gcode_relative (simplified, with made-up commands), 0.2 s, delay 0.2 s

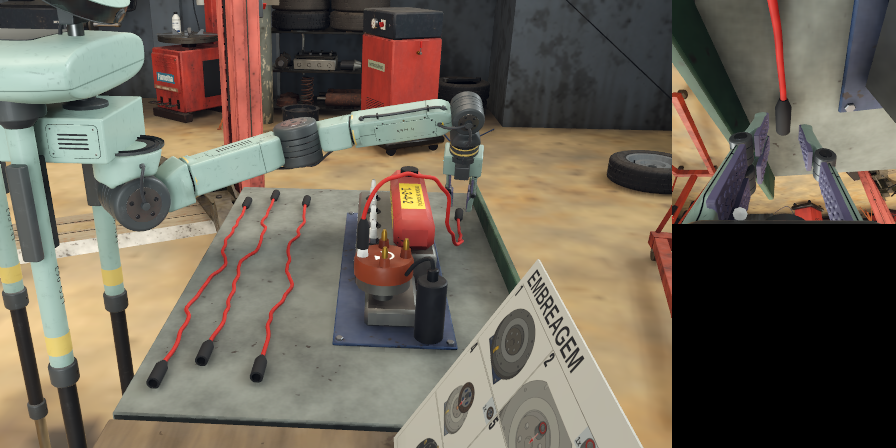R 893 295 55, 6 39 -92, -99 15 0, 31. Base. Camera 676 -1144 573, -5 92 -38, 100 6 1

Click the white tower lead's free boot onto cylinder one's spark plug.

G91 G1 X0.0 Y1.2 Z-8.3 A0.0 B0.0 C0.0 S31.1
